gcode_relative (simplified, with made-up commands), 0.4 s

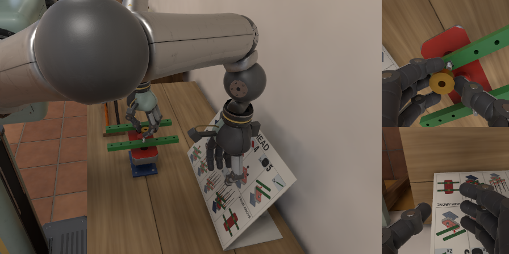R 505 -356 288, -1 1 -100, 0 100 1, 34, tips 0 -26 145, 23 25 147, 0 26 147, -23 25 147. L 372 -38 197, 6 -3 -100, -83 56 -6, 22, tips 0 17 144, 23 -10 144, 0 -23 147, -23 -11 144. Base. Camera 259 -762 746, 28 76 -59, 95 -30 8

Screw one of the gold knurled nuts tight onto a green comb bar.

T1 G91 G1 X0.4 Y-0.1 Z-0.2 A0.0 B0.0 C0.0 S34.1
T2 G91 G1 X-6.3 Y1.4 Z-16.2 A-0.5 B-0.7 C3.7 S7.7
